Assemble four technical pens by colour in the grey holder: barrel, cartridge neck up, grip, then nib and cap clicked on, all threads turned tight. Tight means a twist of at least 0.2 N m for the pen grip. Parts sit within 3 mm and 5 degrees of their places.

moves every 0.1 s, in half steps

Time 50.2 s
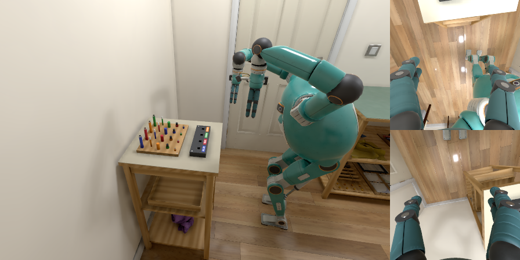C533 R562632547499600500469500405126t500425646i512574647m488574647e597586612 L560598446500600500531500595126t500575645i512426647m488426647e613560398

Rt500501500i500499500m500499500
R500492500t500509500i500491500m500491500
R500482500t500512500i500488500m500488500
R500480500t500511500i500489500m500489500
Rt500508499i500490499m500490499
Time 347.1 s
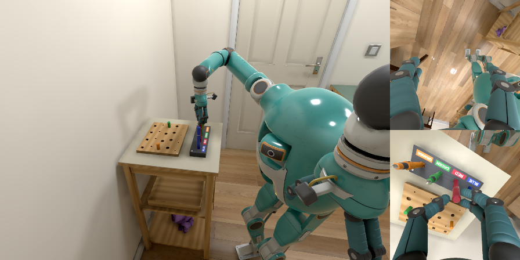C533 R505627467499600499535500407024t500479646i512521647m488520647e543568532 L549579298500600500475500597126t500575645i512426647m488426647e619542283

R481464515
R465470530
R442492549
R425516563
R417528570
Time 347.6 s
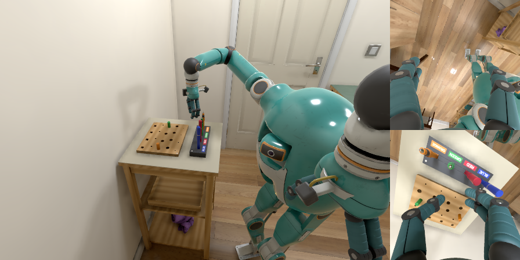C533 R493622477499600499535499406038t500472646i512527647m488527647e544567532 L549579298500600500475500597126t500575645i512426647m488426647e619542283

R419532572
R419534570
R419534570e470530493
R419536568e466534490
R421540566e462534488
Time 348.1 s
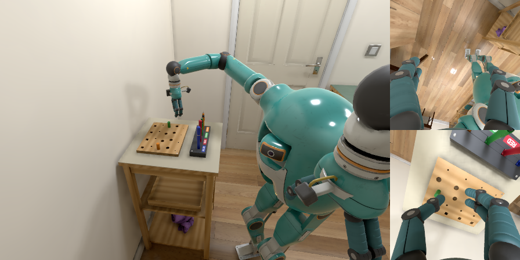C533 R471631496500600499535499407038t500472646i512527647m488527647e537575531 L549579298500600500475500597126t500575645i512426647m488426647e619542283

R431552559e465542486
R444564547e469540487
R467562529e478532491
R485552511
R496532502
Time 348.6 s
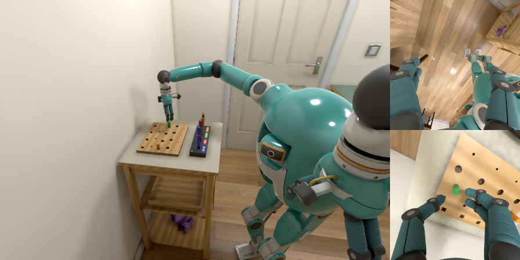C533 R459646506500600498536499407038t500472646i512527647m488527647e531584529 L549579298500600500475500597126t500575645i512426647m488426647e619543283

hold
R500502498
hold
hold
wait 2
R500508500t500506500i500495500m500494500
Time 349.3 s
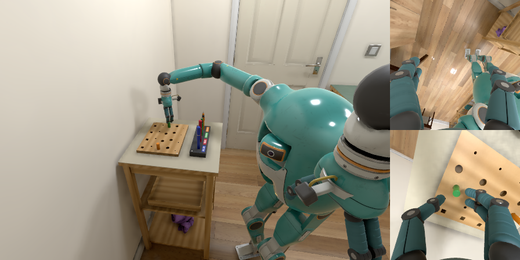C533 R459647506499600499535499406038t500472646i512527647m488527647e531584529 L549579298500600500475500597126t500575645i512426647m488426647e619542283

R500518500
R500528500500500498500i500495500m500494500
R500530500t500506500i500495500m500494500
R500522500t500506500i500495500m500494500
R500510500t500506500i500495500m500494500
